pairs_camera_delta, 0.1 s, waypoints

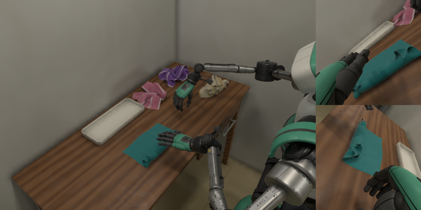R 144 10 1338, 4 78 63, -79 41 -46, 32, tips 15 23 124, 21 70 125, 4 71 125, -12 71 122, -27 72 109. L 91 202 1094, -18 65 74, 76 57 -31, 29, tips 58 -103 74, 27 -142 98, 4 -152 103, -18 -144 99, -39 -120 89. Base. Camera 1708, -4 -78 -62

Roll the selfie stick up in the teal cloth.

R: position x=+0 y=+0 z=+0 rotation rx=+0.5 ry=+0.3 rz=+0.3 grip=+1 thumb thumb_x=+0 thumb_y=+0 thumb_z=+0 index index_x=+0 index_y=+2 index_z=+0 middle middle_x=+0 middle_y=+1 middle_z=+0 ring ring_x=+0 ring_y=+0 ring_z=+0 little little_x=+0 little_y=+1 little_z=+0 | L: position x=-6 y=+19 z=+35 grip=+1 thumb thumb_x=-2 thumb_y=+0 thumb_z=+1 index index_x=+0 index_y=-1 index_z=-2 middle middle_x=+0 middle_y=-2 middle_z=-1 ring ring_x=+0 ring_y=-1 ring_z=-1 little little_x=-1 little_y=-3 little_z=-4
